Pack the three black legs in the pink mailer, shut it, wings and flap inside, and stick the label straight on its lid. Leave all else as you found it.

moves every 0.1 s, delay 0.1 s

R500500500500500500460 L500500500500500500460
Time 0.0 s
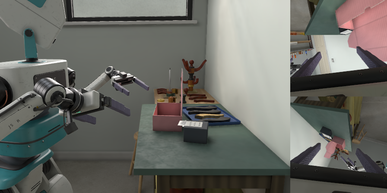C512 R475565451545548575411531533128e392565358 L494569582564530430575493566128e394592607

R500502496498499499460 L500500500504502495460
R499504488494498496460 L500500500511505488460
R498506481489496494460 L500500500519509480500
R497508477486494492470 L500500500526512472460
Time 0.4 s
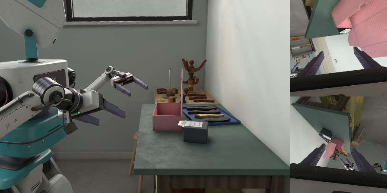C512 R475567447545552572412538527088e390563357 L494569582564530429577470557088e396594606

R498509475485494491500 L500500500530514467476
R497509474485494491500 L500500499532515466500
R497508474485494491500 L500500500532514466500
R497508475484494491500 L500500500531515466500
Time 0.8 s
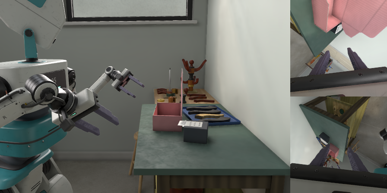C512 R474570437546560565416553511064e386560356 L494569582564530430559422521064e399597604

R497507475484494491500 L500500500532515465500
R497508474485493492500 L500500500532515465500
R496507473485493492500 L500500500532514466500
R496506473485493491500 L500500500532514466500
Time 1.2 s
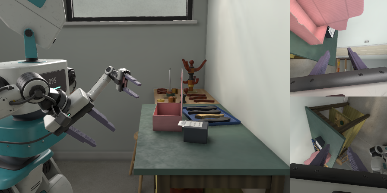C512 R472573424549569553425564486064e378554354 L494569582565530430504407464064e405600600

R495506472485493491500 L500500500528513469500
R494506470485492492500 L500500500523511475500
R493506469485492492500 L499499494517510483500
R493506467485492492500 L496498483511509492500
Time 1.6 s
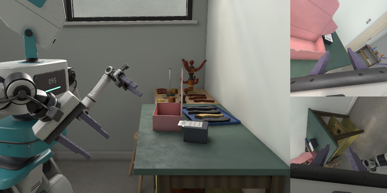C512 R470576411553573543436568463064e366542354 L494569581563530429463431438064e408602598

R492506466485491492500 L493497472508511496500
R492506465485491492500 L491496464508513497500
R492505465486491492500 L491496459509515496500
R491506465486490493500 L492496457509515495500
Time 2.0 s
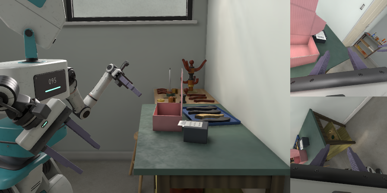C512 R467578398556575535449565443064e356529357 L491567569553536423450441437064e410600600

R491506465485490493500 L494497455509515494500
R492506465485490493500 L496499454509515494500
R492506465485489493500 L498501454508515493500
R492506466485489494500 L499503453508515493500
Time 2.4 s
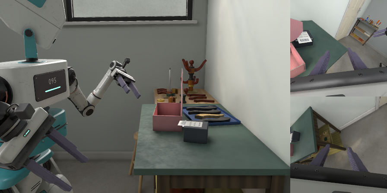C512 R462581381560575527469553421064e347523362 L489567546537543418429456445064e417596602

R492506467485489494500 L500505453507514492500
R492506468486489494500 L500508453506514491500
R492506468486489494500 L499511453506515491500
R493506469485489495500 L498514454505515490500
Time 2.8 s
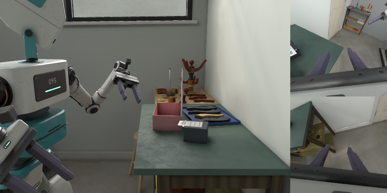C512 R459584366563575521487537408064e342523364 L488570525523549416413472459064e426593603

R493507470485489495500 L496518456504514490500
R493507470486489494500 L495521458503514490500
R493506469486489494500 L493523459503514489500
R494506470485489494500 L492526459503515489500
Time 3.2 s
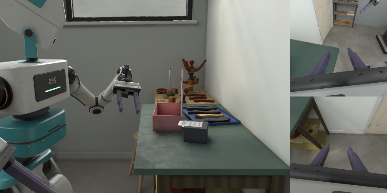C512 R456586355566573517504519402064e341525365 L486578509514551415404486476064e431594600

R495506474487491495500 L492524464502513491500
R496504480490493496500 L493520472502510493500
R497502488494495498500 L496513483501506495500
L499506493
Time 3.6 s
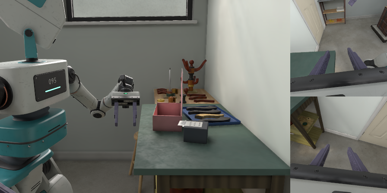C512 R454588344569571513518501402064e339529365 L483588494505553415400500494064e436598592

R500500499499500500500
L500500500500500500500
hold
B500500503
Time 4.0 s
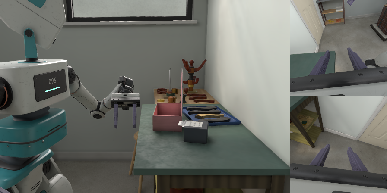C512 R454588344569571513518500402064e339529365 L483588494505553415400500494064e436598592

B500500510
B500500520
R501500501 L500500501 B500500530
B500500539
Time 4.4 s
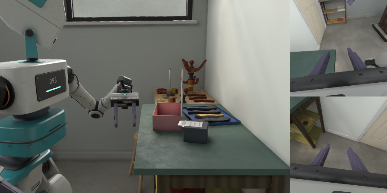C512 R460588347569571515522500402064e343529364 L483588498508553416400500490064e433598594

R501500501 B500500548
B500500556
L500500501 B500500563
R501500500 B500500569
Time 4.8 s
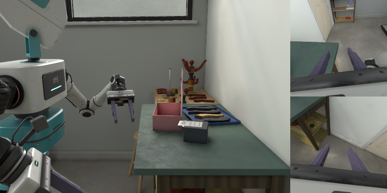C512 R482588362565571526537500407064e362529360 L480588514521553418403500475064e418598601

B500500573
B500500576
B500500578
R500500501 B500500579
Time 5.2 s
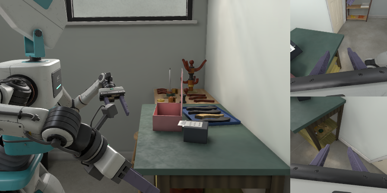C512 R512589392557571542559500419064e400529360 L471588540541553426413500451064e386598607

B500500579
B500500577
B500500574
B500500570
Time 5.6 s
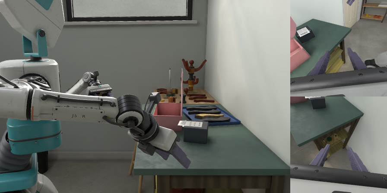C512 R532589426545571554577500436064e430529369 L458588560558553438427500432064e359598606

B500500564
R500500499 B500500558
B500500550
B500500542
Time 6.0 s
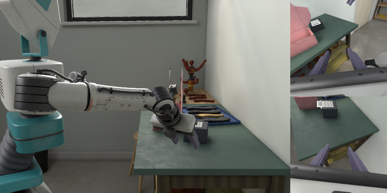C512 R540589452536571560586500449064e447529377 L446588572567553448439500421064e343598602

R500499499 B500500532
B500500523
R500500499 L501500499 B500500513
R499500498 B502500505
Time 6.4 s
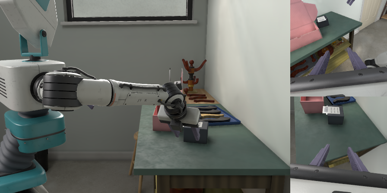C512 R543588467530571563590500457064e460529386 L438588578572553454446500416064e331598597

B508500504
B519500509
B530500515
B541501521
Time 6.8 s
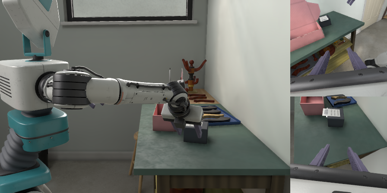C512 R549588476529571564591500459064e467529393 L441588584573553456449500414064e334598601

R501501502 B549501525
B556502528
B561502531
B564502533
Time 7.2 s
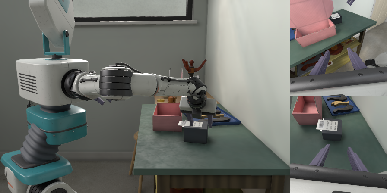C512 R567588507523571567595500467064e493529417 L451588605576553463456500410064e342598613

B565502533
B564502533
B562502532
B557501529
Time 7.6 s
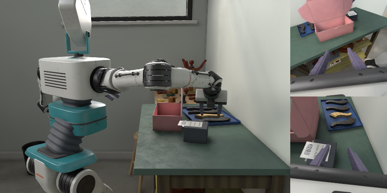C512 R583589541517571568597500476064e514529441 L458588629579553470464500407064e348598625

B551501526
B543501522
B534501517
R500499498 B523500512
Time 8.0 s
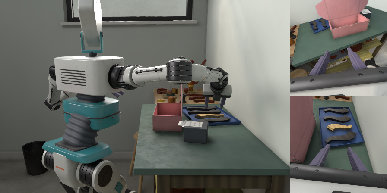C512 R595589571512571569599500483064e534529468 L463589649581553475471500404064e354598638

B512500506
hold
hold
hold
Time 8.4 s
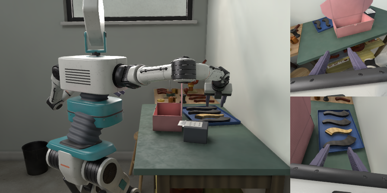C512 R597588577511571569599500485064e539529476 L464588653582553477473500404064e356598641

hold
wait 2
B501500501
B508500508
B520500519
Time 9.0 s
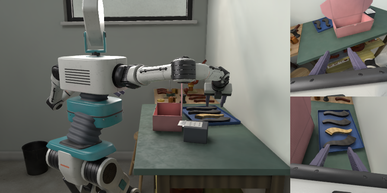C512 R597588578510571570599500485064e541529477 L464588654582553477473500404064e356598642

B527501525
B522501520
hold
hold
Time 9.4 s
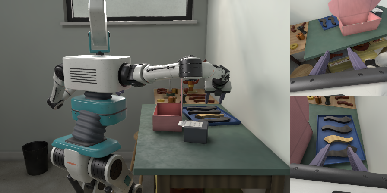C512 R600589597506571570600500491064e549529491 L463589664583553482479499402064e355598645

hold
hold
hold
hold
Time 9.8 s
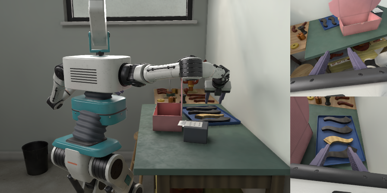C512 R600588595506571570600500491064e549529490 L463588663583553482479500402064e355598645

L512500495500500503486
L526500491501499506500
L538500487501498508500
L544500484501498509500e551496528
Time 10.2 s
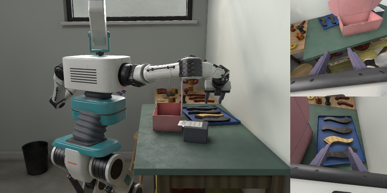C512 R599588595506571570600500491064e549529490 L468588661581557483479499402064e360597649

L546500484501498510500e559494525
L547501484502498510500e561490521
L547502483502498510500e561487516
L546502483502498509500e561485510
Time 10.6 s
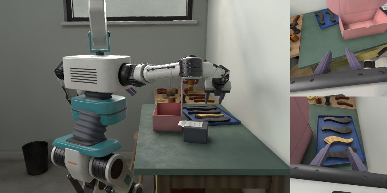C512 R600588595506571570600500491064e549528490 L491589653570570487483499402050e392592662

L546503483502498509500
L547503484502497509500
L547503484502498508500
L547502483501498507500
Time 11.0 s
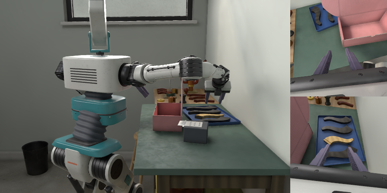C512 R600588596506571570600500491064e549529490 L511590646560579491486499401050e417584662

L547501483501498505500
L546501483501499503500
L538506487
L528510492
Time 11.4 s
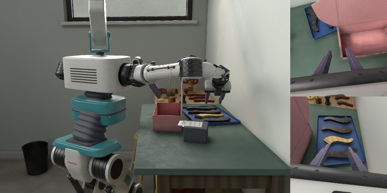C512 R600588595506571570600500491064e549529490 L531591639554584494488500401050e435576656

L515508497
hold
L500500500
hold
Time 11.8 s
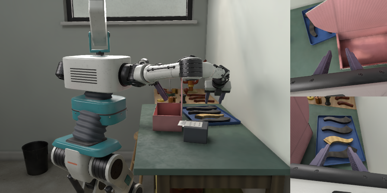C512 R600588595506571570600500491064e549529490 L537594637554584494488500401050e437576654

L501502500500500500486
L506509499
L511517498
L514521498
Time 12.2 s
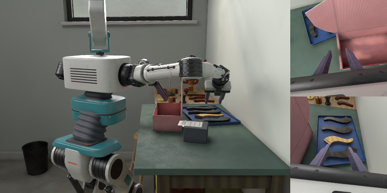C512 R599588595506571570600500491064e549529490 L538596637554584494488500401050e438577653

L514521499
L513520499
L512519498
L507511499
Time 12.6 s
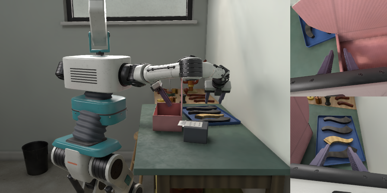C512 R599588596506571570600500491064e549529490 L544606636554584494488500401036e440578649

hold
hold
L500500500
L500500500500500500472
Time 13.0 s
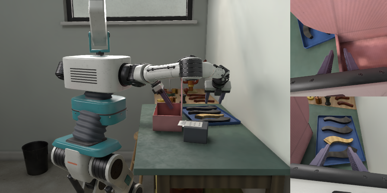C512 R600588595506571570600500491064e549529490 L545607636554584494488500401036e440579649

hold
hold
hold
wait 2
R501500500500501500500 L500500500500500500497
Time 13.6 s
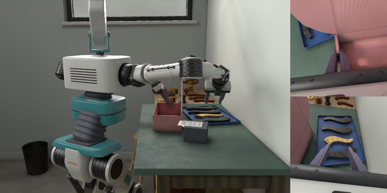C512 R600588595506571570600500491064e549529490 L545607636554584494488500401009e440579649

R507497498497504501500
R515495497494508503500 L499500502
R519494496492512505500 L496500512
R520494496491515505500 L493500524
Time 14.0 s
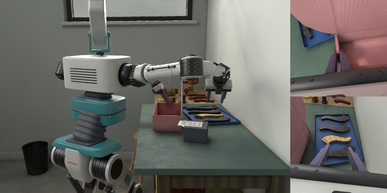C512 R604587595510575565598502482064e551527493 L545607637554584494488500401009e439579650

R520494496490516505500 L489500534500500500500
R519495497490515505500 L488500538500500500505
R517496499491516506500 L488501539
R516497501491516506500 L488501539
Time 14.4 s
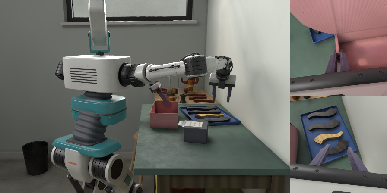C512 R612584593517585550591506460064e557528500 L540607652554584493488500401009e433578656

R515498504491516506500 L487501540500499500500
R514501509492516506500 L487501540500498500500
R514506518494517507500 L486501540500497500500
R511511527497517507500 L485501540500496500500
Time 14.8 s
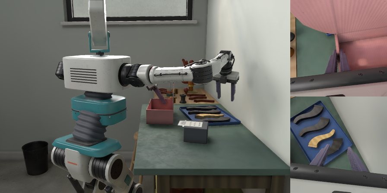C512 R618584595518591536580508440064e564538510 L535607667554584494489500401009e429577660

R503520533499517507500 L485501539500495500500
R494526533500518506500 L484501539500494500500
R486528519498518505500 L483501539500494500500
R482526501496517504500 L482501539500494500500
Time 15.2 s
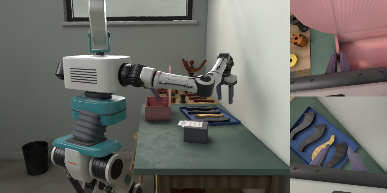C512 R619593609517594528557514419064e570555530 L528607686555584498497500400009e423575665

R481522490494517504500 L483501538500494500500
R482519486493517504500 L483501538500494500500
R483516485492517504500 L483501539500494500500
R485514485492516504500 L483501539500494500500
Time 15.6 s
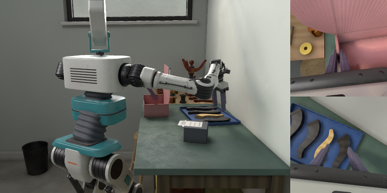C512 R612602605517597517537510407064e570556528 L521607701555584502505500400009e420573667

R489510488493513504500 L485501533500494501500
R493506491494510503500 L488502526500495501500
R496503496497506502500 L493502516
hold
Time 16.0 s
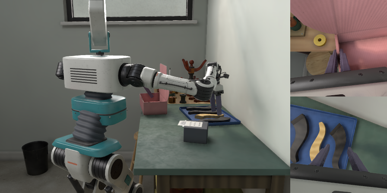C512 R607606600514599503517501401064e570558530 L515607715554584507513499401009e419569669

hold
R500500500 L500501499
R500501500500500500495
R501509500
R502518500
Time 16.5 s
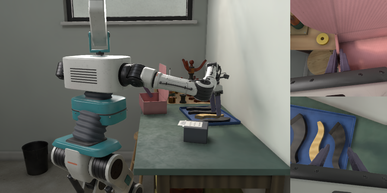C512 R606607600514599502515500401064e570558530 L514607717554584507514500401009e418569670

R502521500
R501521501
R501518501
R501514500
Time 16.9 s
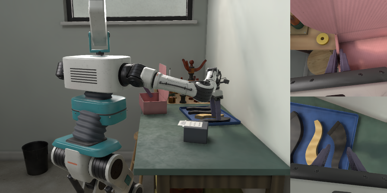C512 R607616600513599502515500401059e569560530 L514607717554584507514500401009e418569670

R501508499 L500501499500500500500
R500503500
hold
hold
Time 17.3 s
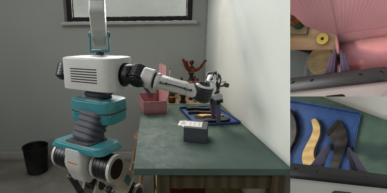C512 R607619600513599502515500401059e569561529 L514607717554584508514500401009e418569670

R500500500500500500460
R500500500500500500460
R500500500500500500460
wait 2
R500500500500500500460
hold
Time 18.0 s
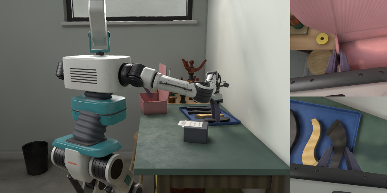C512 R607619600514599502515500401041e569561529 L514607717554584507514500401009e418569670

hold
R500493500
R500482500
R493474500500499501500
R480473499501496503500
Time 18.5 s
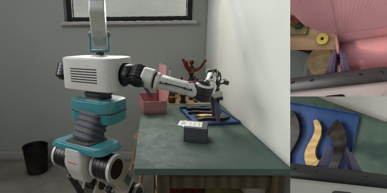C512 R606613600513599502515500401041e570559529 L514607717554584507514500401009e418569670

R465477499502493505500e500485487
R453483498502492506500
R447488498502491507500
R445491498502490507500
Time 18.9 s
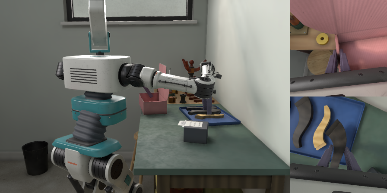C512 R590605599507600506525504403041e569554524 L514607717554584507514500401009e418569670

R445492500502490507500
R444492501503490507500
R444493502503490507500
R444493503502490506500
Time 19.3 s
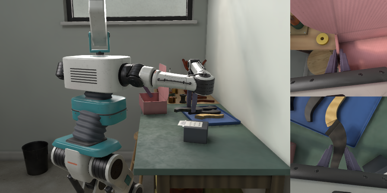C512 R563601599495599511540512409041e568549518 L514607717554584507514500401009e418569670

R444493506502490505500
R445492508503489505500
R446491510503488504500
R447491514503488503500
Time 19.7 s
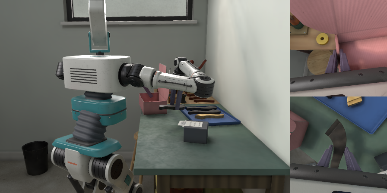C512 R542598602488599513552517416041e569553522 L514607717554584507514500401009e418569670

R449491518503488502500e504521548
R451490522503487501500e504508553
R455490528503486500500e502496557
R459491534503486499500e499488559
